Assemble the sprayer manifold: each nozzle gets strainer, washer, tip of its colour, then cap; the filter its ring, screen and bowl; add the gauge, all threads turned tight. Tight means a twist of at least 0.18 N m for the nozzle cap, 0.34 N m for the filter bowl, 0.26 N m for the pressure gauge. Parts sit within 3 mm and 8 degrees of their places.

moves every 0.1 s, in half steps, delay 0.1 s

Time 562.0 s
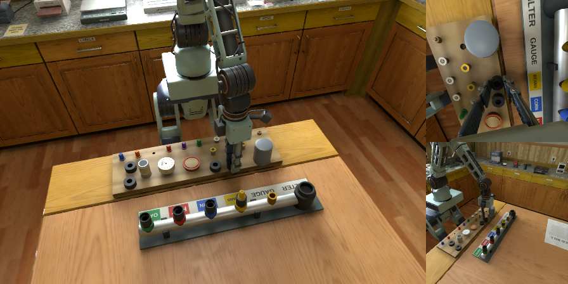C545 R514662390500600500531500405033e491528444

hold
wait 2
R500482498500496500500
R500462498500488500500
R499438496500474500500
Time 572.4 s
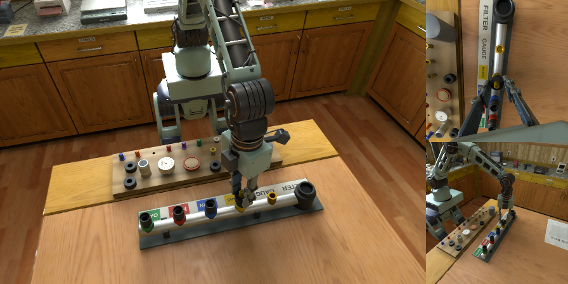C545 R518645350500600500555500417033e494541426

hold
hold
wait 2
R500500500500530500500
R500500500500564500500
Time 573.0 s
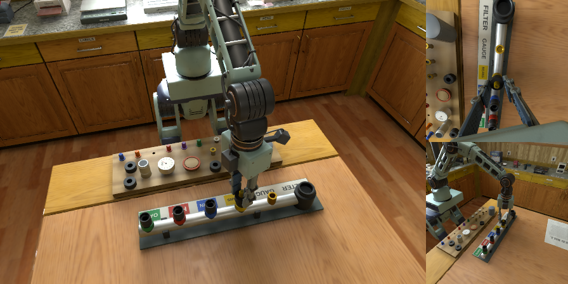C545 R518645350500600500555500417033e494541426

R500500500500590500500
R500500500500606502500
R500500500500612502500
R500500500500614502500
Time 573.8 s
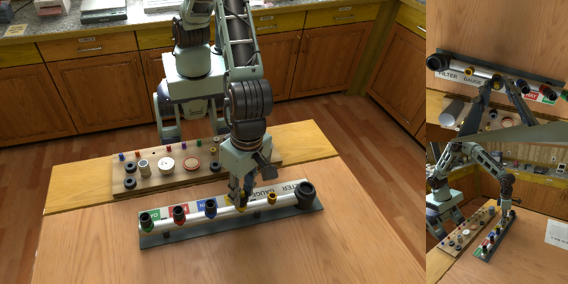C545 R518646350501600500420501440033e503541429

R500500500500612500500
R500500500500614500500
R500500500500616502500
R500500500500614502500e537510506
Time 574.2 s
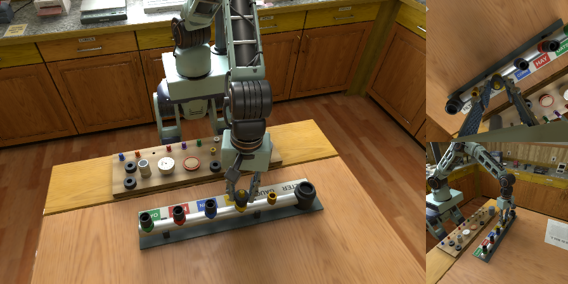C545 R518646350501600500402501522033e509542430

R500500500500612500500
R500500500500614502500
R500500500500614502500
R500500500500612502500
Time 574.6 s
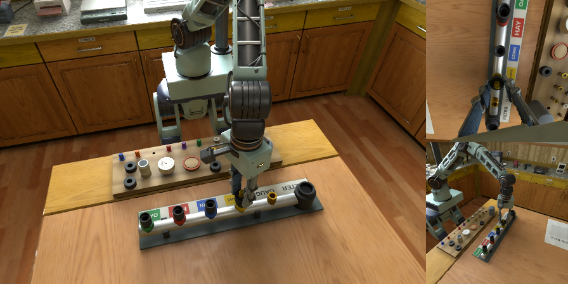C545 R518646350501600500454500589033e516544431

R500500500500614502500
R500500500500616500500
R500500500500614500500
R500500500500610502500e535524503
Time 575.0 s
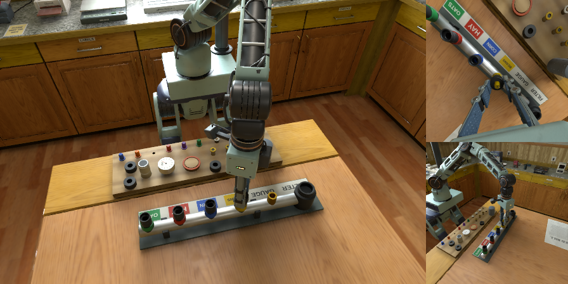C545 R518646350501600500539500592033e523547432

R500500500500606502500
R500500500500596500500
R500500500500574500500
R500500500500550502510
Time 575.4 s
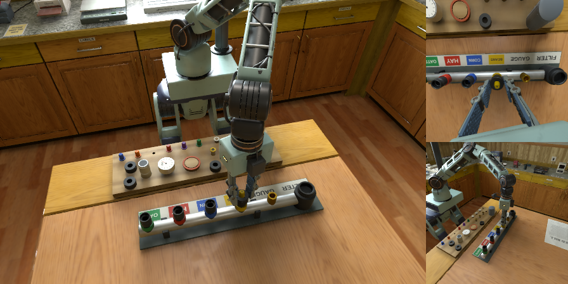C545 R518646350501600500593499537033e529551433

R500500500500526500500
hold
hold
R500500500500494500500
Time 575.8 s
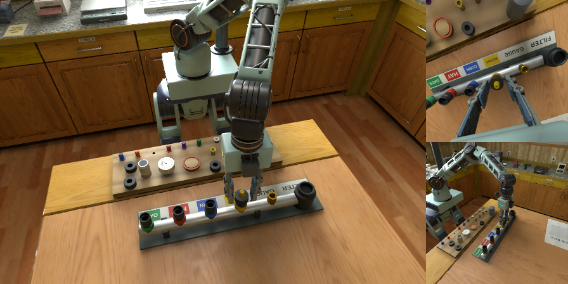C545 R518646350501600500599499514043e530553433

R500500500500470500500
R500500500500440500500
R500500500500412500500
R500500500500396500500
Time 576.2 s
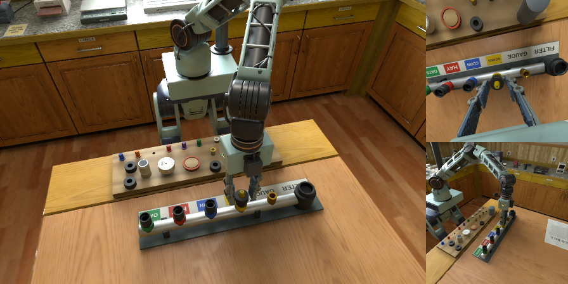C545 R518646350501600500593499537044e529551433

R500500500500390500500e477484497
R500500500500388500500
R500500500500388500500
R498498500500390500500
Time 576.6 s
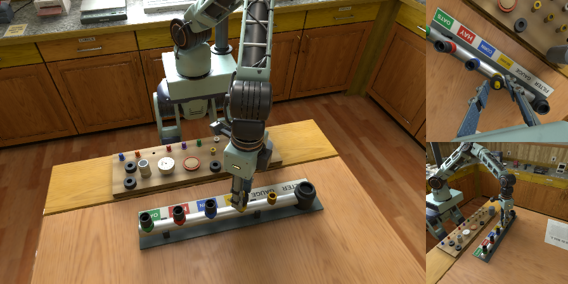C545 R518646350501600500536500593043e523548432

R500498500500390500500
R500500500500388500500
R500500500500388500500
R500500500502386500500
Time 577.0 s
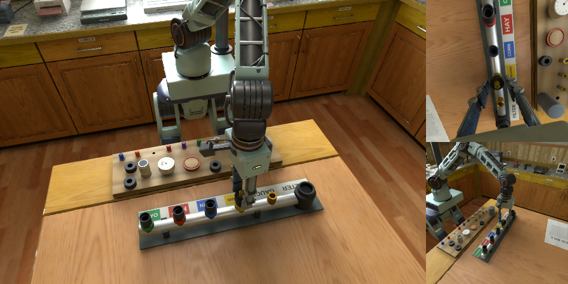C545 R518646350500600500454500589043e516544431

R500500500502390500500e477494493
R500502500500390498500
R500500500500386498500
R498498500500390500500
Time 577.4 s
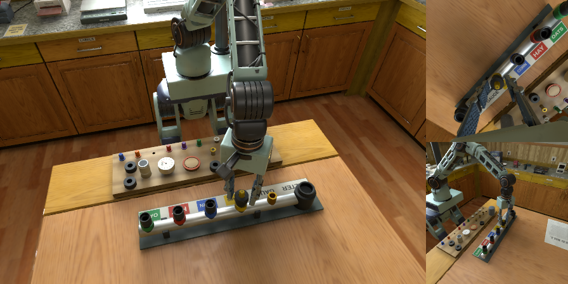C545 R518646350500600500403500523043e510542430

R500500500500390500500
R500500500500390500500
R500500500500388500500
R500500500500388500500
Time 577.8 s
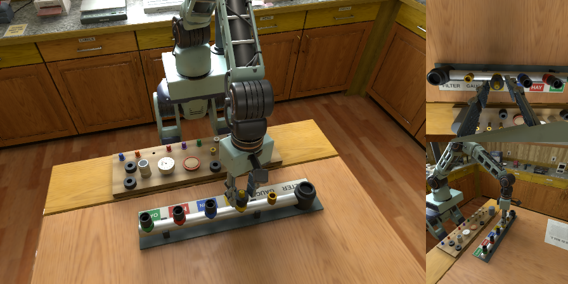C545 R518646350500600500419500442044e504541429

R500500500500386500500e479502493
R500500500500390500500
R500500500500390500500
R500500500502388500500
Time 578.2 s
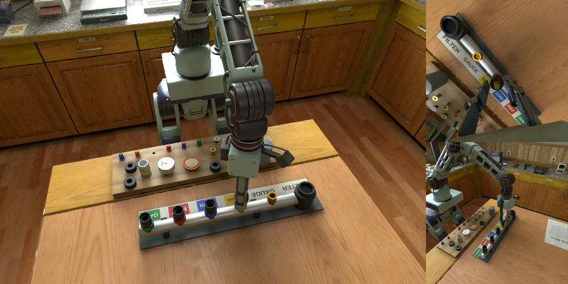C545 R518646350500600500491500400043e498541428

R500500500502396500500
R500500500500404498500
R500500500500428498500
R500500500500452500485
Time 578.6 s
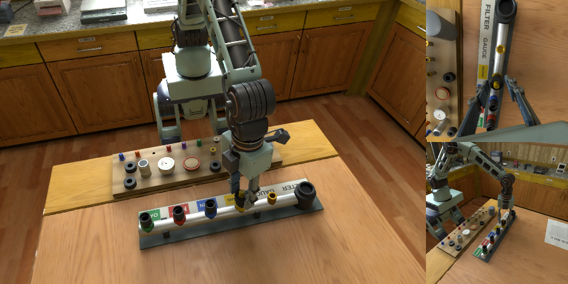C545 R518646350500600500565500424044e492541426

R502500500500476500500
hold
hold
hold
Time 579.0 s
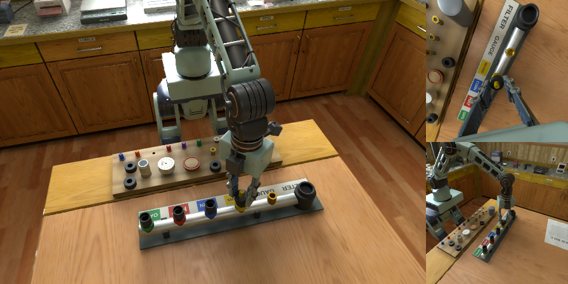C545 R518646350500600500580500440034e491541425

hold
R500500500500500500493
R500500500500500500504
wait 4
R500500500500530500500
R500500500500564500500
R500500500500590500500
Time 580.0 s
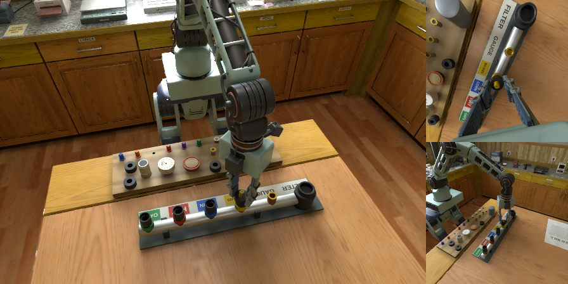C545 R518646350500600500575500433033e491541425

R500500500500604502500
R500500500500612502500
R500500500500606500500e533498507
R500500500500580500500
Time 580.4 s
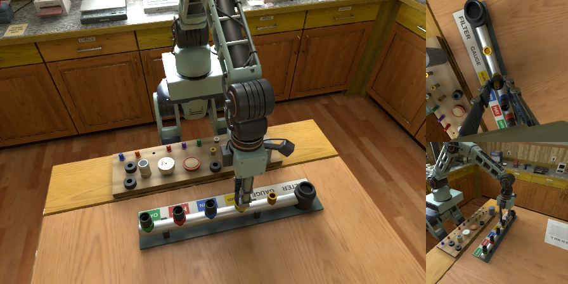C545 R518646350500600500508500400033e496541427

R500500500500552502500
R500500500500540502500
R500500500500538500500
R500500500500538500500
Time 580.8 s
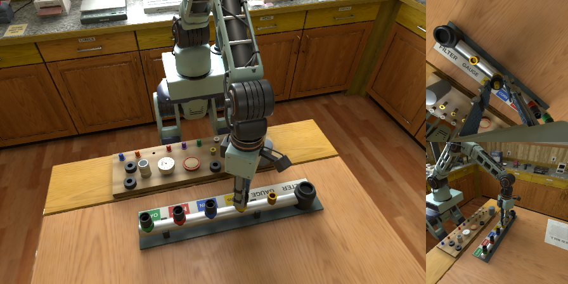C545 R518646350500600500461500408033e501540428

R500500500500542500500
R500500500500568500500
R500500500500596500500
R500500500500610500500
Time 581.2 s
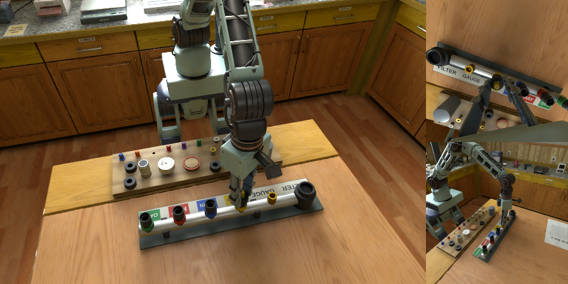C545 R518646350501600500428500430033e503541428

R500500500500614500500
R500500500500610500500
R500500500500610500500
R500500500500596500500
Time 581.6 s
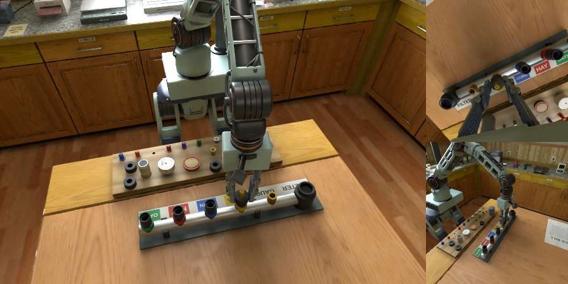C545 R518646350501600500400501507033e509542430

R500500500500582500500
R500500500500574500500
R500500500500572500500
R500500500500572500500
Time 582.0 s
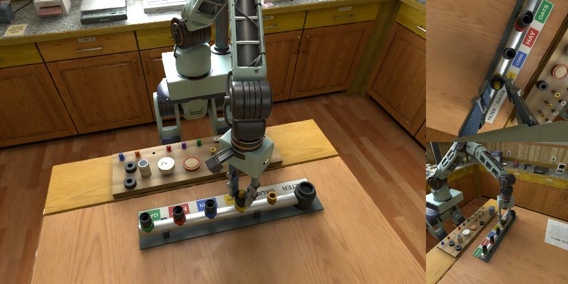C545 R518646350501600500426501567033e513543431

R500500500500570500500e525512504
R500500500500572500500
R500500500500570500500
R500500500500570500500
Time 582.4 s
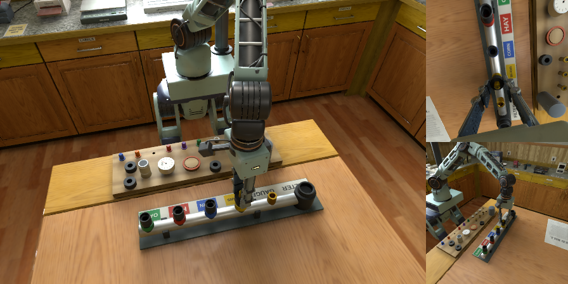C545 R518646350501600500472500596033e518545432

R500500500500572502500
R500500500500572502500
R500500500500568500500
R500500500500500500500
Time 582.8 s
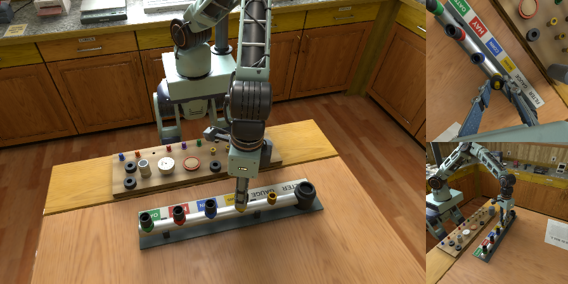C545 R518646350501600500527500596033e522547432

hold
hold
hold
hold
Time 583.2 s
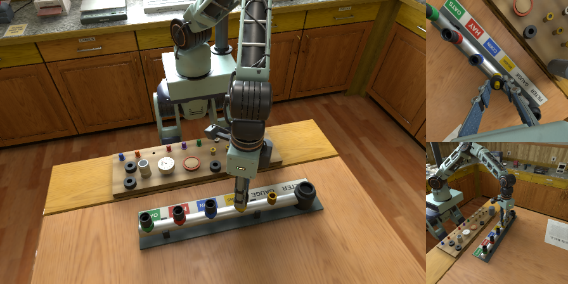C545 R518646350501600500527500596033e522547432

R500500500500502500500
R500500500500518500500
R500500500500534500500
R500500500500538500500
R500500500500530500500
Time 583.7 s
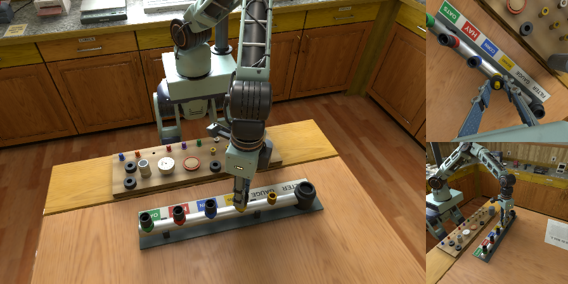C545 R518646350501600500539500592033e523548432

R498500500500518500500
hold
hold
R500500500500502500510
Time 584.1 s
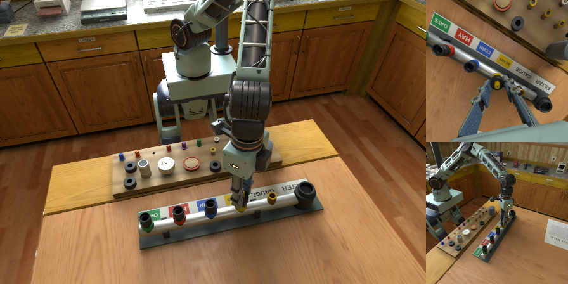C545 R518646350501600500552500586033e524548432

hold
hold
hold
hold
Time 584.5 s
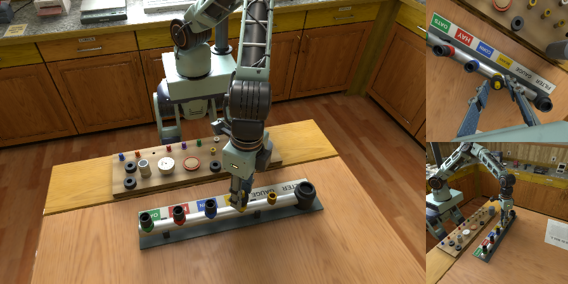C545 R518646350501600500552500585043e524548432

hold
R500482500
R500464500500498500500
R500454500500490500500
R501456504502478500486
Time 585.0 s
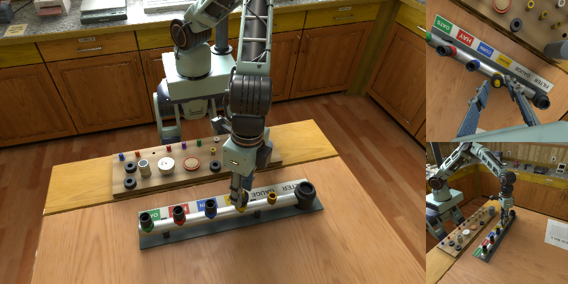C545 R518642350501600500552500585043e523547433

R501466520502450500500
R504478540500424500500
R509484571500410500500
R511490597500410500500
